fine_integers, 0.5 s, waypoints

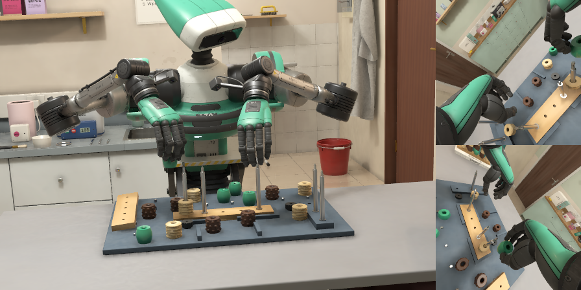R 567 -117 180, 0 0 -100, 80 60 0, 29, tips 15 25 124, 21 69 126, 4 69 125, -12 64 122, -28 66 109. L 612 65 165, 2 3 -100, -96 29 -1, 22, tips 15 -28 125, 21 -65 125, 4 -65 125, -13 -66 122, -28 -67 110. Base. Camera 1998 -119 490, -98 8 -20, 9 99 -5
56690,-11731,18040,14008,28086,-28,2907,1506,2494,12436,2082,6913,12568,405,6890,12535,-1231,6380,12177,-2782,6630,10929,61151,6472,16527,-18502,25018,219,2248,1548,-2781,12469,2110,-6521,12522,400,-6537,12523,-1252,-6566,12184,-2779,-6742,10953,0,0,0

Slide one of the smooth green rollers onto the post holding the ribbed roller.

56348,-8856,19794,17750,25875,-44,1503,1520,3153,12308,2078,6436,12450,405,6739,12436,-1233,6374,12180,-2774,6615,10927,66316,17385,16506,-18194,25545,179,2251,1544,-2753,12470,2111,-6515,12523,401,-6513,12520,-1250,-6543,12184,-2783,-6748,10951,-1,-1,1
